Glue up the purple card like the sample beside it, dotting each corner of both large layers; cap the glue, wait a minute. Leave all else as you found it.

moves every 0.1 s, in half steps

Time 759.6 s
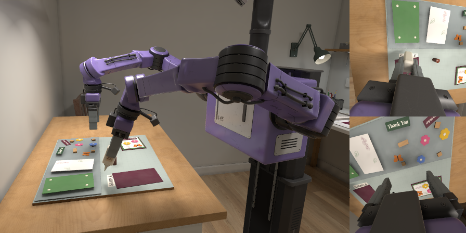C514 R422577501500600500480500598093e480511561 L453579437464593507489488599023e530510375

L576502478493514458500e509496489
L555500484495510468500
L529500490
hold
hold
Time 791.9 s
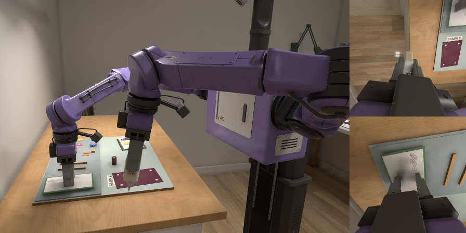C514 R422601431500600501468499595040e469525497 L478564385485599505494494600023e563509348

R502488500500502500540
R508488503500502500540
R519492507498502500537
R525500508
R527502508
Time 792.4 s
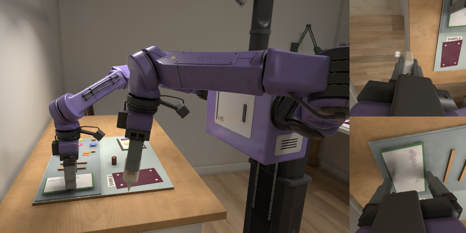C514 R425599432500600500469500595091e469522499 L478564385485599505494494600023e563509348

R518502505
hold
hold
hold
R500502502
R500506502
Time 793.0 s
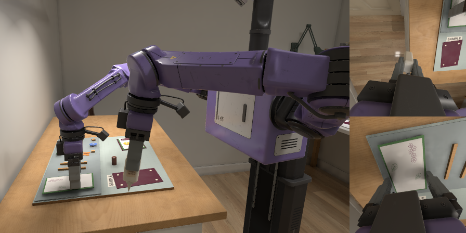C514 R427600432500600500469500595091e469520501 L478564385485599505494494600023e563509348

R500508502
R500510502
hold
hold
hold
R500500500500500500497
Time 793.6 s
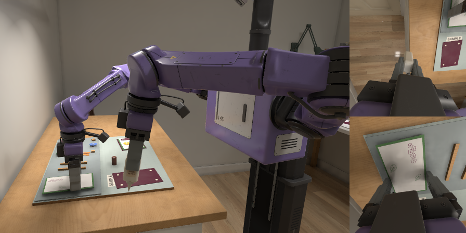C514 R427601432500600500469500595091e469521501 L478564385485599505494494600023e563509348

hold
hold
hold
hold
R502500500500500500497
hold
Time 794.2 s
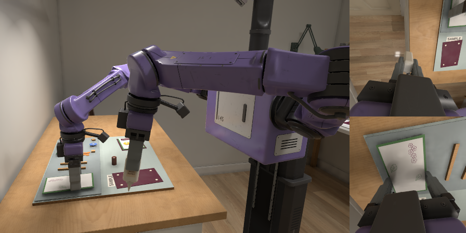C514 R427601432500600500469500595086e469521501 L478564385485599505494494600023e563509348

R502500500500500500497
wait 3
R500496500
R500490500
R500486500
R500482500
R500482500e498498506
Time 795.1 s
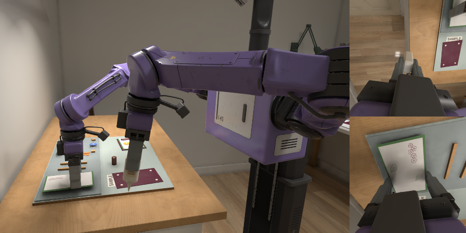C514 R427600432500600500469500595086e469520501 L478564385485599505494494600023e563509348

R500484500
R500490502
hold
hold
hold
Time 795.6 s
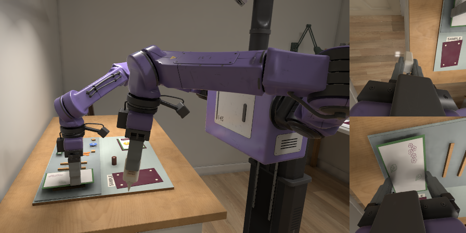C514 R427597432500600500469500595086e469520502 L478564385485599505494494600023e563509348

R508498503
R519496509
R539490517
R560488525
R577484532
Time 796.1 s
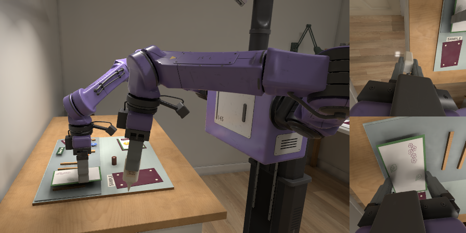C514 R434596435500600500469500595086e469515506 L478564385485599505494494600023e563509348

R589486537500498500500e507452558
R593490539e509458557
R598496540500496498500e508464554
R596500540500496498500e512466547
R596504540500494498500e511468541
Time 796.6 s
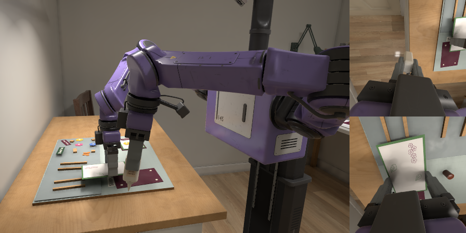C514 R452594443500600500467500594086e471506517 L478564385485599505494494600023e563509348

R591508539e513472535
R585512535502496498500e510480527
R573520530e507488517
R558528523e503496508
R541528517e500498502
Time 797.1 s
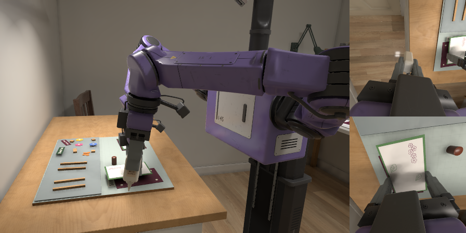C514 R469598450500600500464500593086e473502523 L478564385485599505494494600023e563509348

R527524512e498502500
R515514507500500500500
hold
hold
hold
R512502497
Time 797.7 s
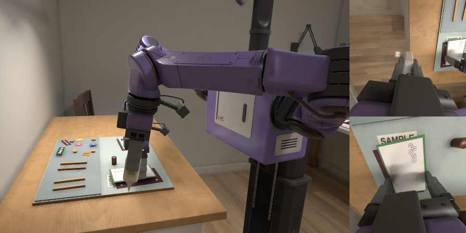C514 R472601451500600500465500594086e472502523 L478564385485599505494494600023e563509348

R521506492
R525510490
R519512490
R511508493
hold
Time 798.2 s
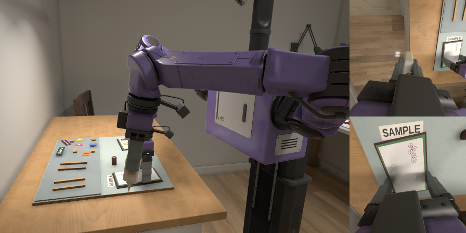C514 R476603449500600500464500593086e473502520 L478564385485599505494494600023e563509348

hold
hold
R500500500500500500505
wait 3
R500502502
R500506502
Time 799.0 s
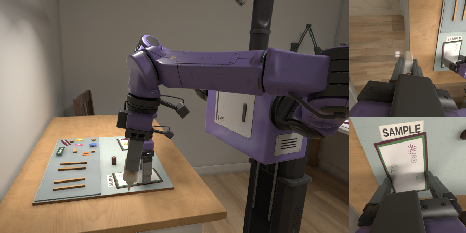C514 R476603449500600500464500593091e473502519 L478564385485599505494494600023e563509348

hold
R500506500
hold
hold
hold
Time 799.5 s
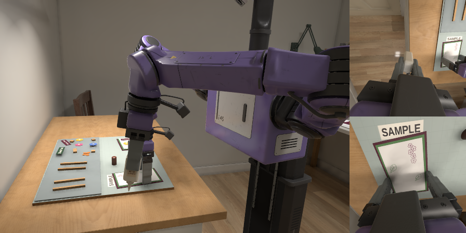C514 R476603450500600500465500593091e473502519 L478564385485599505494494600023e563509348

hold
hold
hold
hold
hold
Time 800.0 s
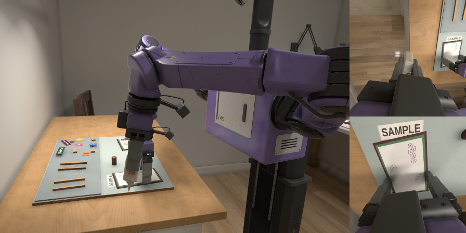C514 R476603450500600500465500593091e473502519 L478564385485599505494494600023e563509348

hold
hold
hold
hold
hold
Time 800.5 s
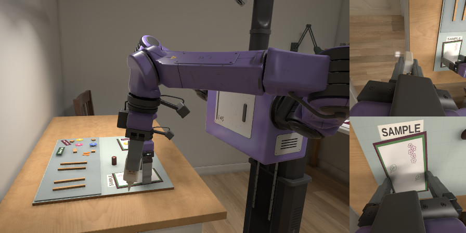C514 R476603450500600500465500593091e473502519 L478564385485599505494494600023e563509348

hold
R500488500
R500470500
R493438509500496500500e511480533
R484418521500492500500e514476555
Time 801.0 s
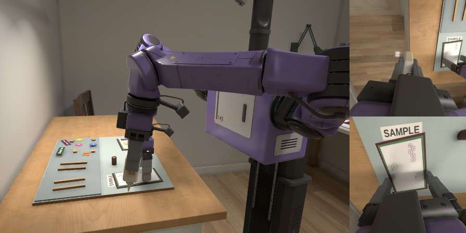C514 R476599450500600500464500593091e474500521 L478564384485599505494494600023e563509348

R464418549500482500500e513488583
R444434573500474500500e512502599 L500500504
R427456592500468500500e509520612 L495502514500500498500
R418472601502464500500e511532609 L490506531
R416482605502464500500e514540605 L483514558500502494500
